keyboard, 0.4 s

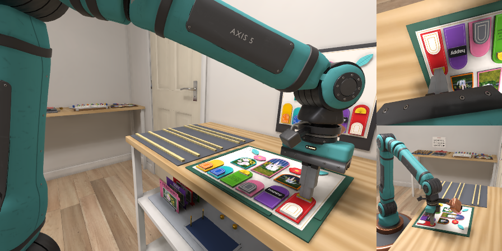R 260 225 340, 0 100 0, -62 0 78, 0. Base. Camera 249, 0 23 97, 100 -1 0

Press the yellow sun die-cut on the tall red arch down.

> a24 r46 w23 z40
